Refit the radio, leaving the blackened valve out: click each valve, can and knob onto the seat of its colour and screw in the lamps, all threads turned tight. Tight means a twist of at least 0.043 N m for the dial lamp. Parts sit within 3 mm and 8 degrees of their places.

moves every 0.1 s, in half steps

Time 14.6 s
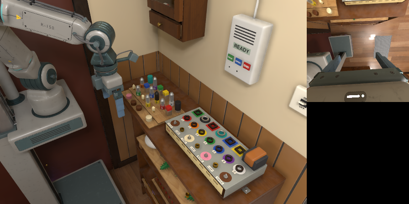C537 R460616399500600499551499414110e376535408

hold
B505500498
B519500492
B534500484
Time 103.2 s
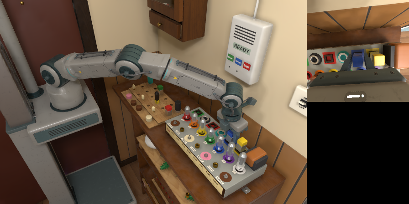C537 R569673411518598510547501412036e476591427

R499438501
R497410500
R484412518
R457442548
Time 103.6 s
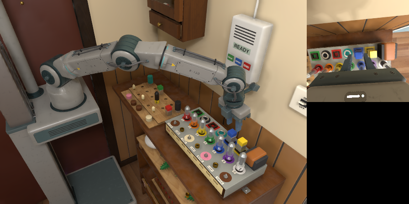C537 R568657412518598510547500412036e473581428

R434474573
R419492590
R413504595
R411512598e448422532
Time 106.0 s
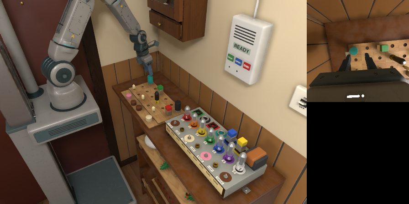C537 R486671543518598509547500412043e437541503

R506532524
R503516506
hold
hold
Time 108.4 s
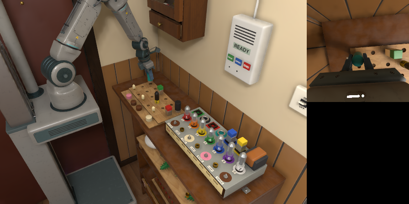C537 R486680545518598509548500412031e441548509

R483414445
R477410421
R476416408
R486428399
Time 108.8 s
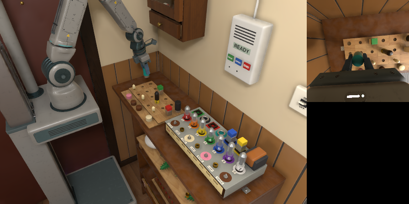C537 R482661528518598510547500412031e431534492

R503438394
R529452390
R548464389
R563476391
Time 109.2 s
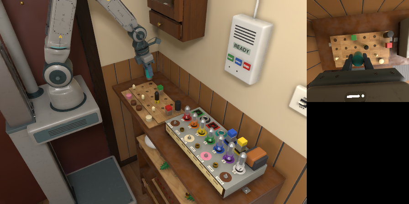C537 R489651504518598510547501412031e425528475

R573484396
R580490400
R584496402e544518457
R585498403e550524454
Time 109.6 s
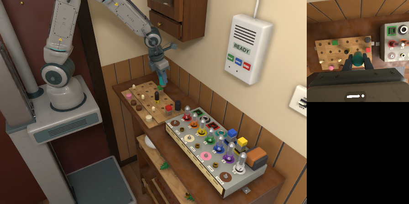C537 R506650483517598510547501412031e432530466

R587500405
R588500406499500499500
R588500406
R588498406
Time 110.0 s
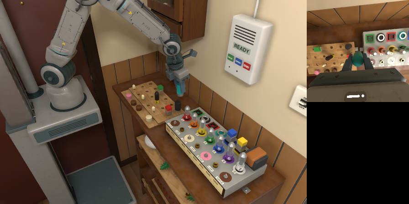C537 R525650462517598510548501412031e443537456

R586500408
R586502408
R586502408
R588506406
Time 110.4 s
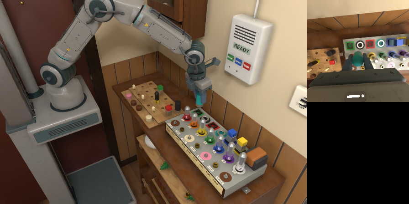C537 R544650442517598510548501412031e456548447

R586516408
R583530413
R574542421
R549548447
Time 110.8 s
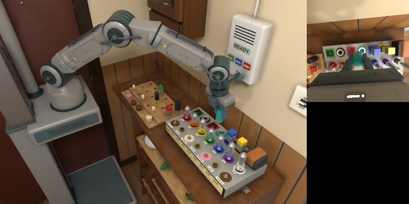C537 R561658424517598510548501412031e469566438

R525544474
R509524495
hold
hold
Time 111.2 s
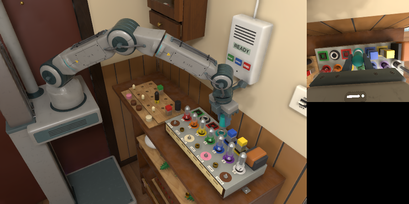C537 R563662423518598510547500412031e472573436

hold
R500518500
R500534500
R500534500
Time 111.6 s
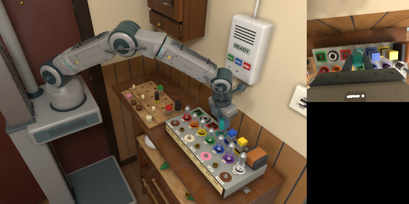C537 R563666423518598510547500412031e473574435

R500522500
R497524500
R500534500
R501542501
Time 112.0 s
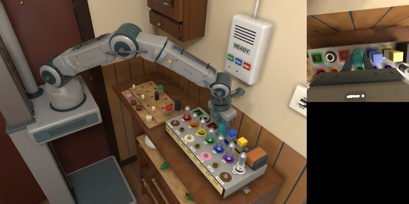C537 R562671423518598510547500412031e474576435

R501546501
R501548501
hold
hold
hold
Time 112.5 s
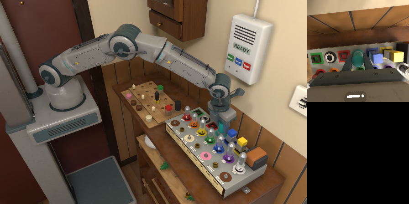C537 R562671423519598511547500412031e474577434

R500528500
R500514500
R499504501
R500496503
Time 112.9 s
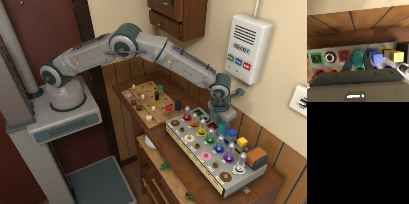C537 R562671423519598511547500412031e473576434

R500494503
hold
hold
R500494500500500503512
hold
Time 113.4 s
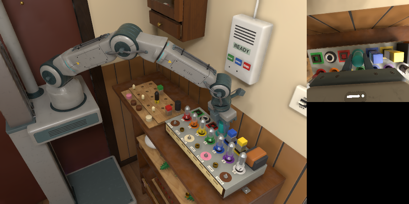C537 R562671422518598510547501412031e473576435

hold
hold
R500490500
R499472501
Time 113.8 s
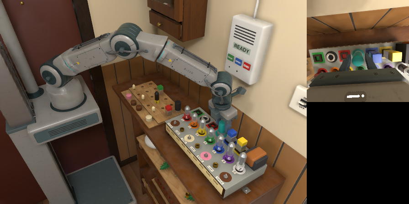C537 R563669423517598510547501412043e474576435

R496446504
R490422509
R472420526499500501500
R447442551
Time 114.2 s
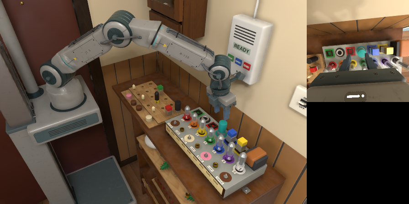C537 R558654427517598510547500412043e469566438

R427470572500500503493
R417490581500500503500
R413506585498500504500
R413514585
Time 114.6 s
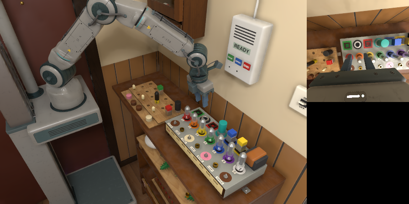C537 R543652442516598509547500412036e457550446

R414520584498500504500
R414526581
R417536581
R420546578500498503500
